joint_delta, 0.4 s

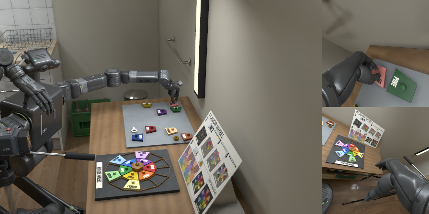R joints 165 64 -80 114 119 -116 58, 266 -273 394, -1 1 -100, 100 0 -1, 96, tips 15 -12 123, 21 106 124, 4 106 125, -13 107 122, -28 104 102. L joints 99 60 -90 47 56 -73 67, 571 680 37, 0 0 -100, -27 -96 0, 1, tips 15 -34 124, 16 -57 126, 7 -44 66, -10 -40 58, -21 -40 53. Torso joints 184. Base. Camera 1082 -1360 997, -26 87 -43, 96 28 -1

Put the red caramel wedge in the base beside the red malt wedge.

Rt500500500 L510501503502498489494499t501490497i502510497m500499496r499498498l500499498 B500500500
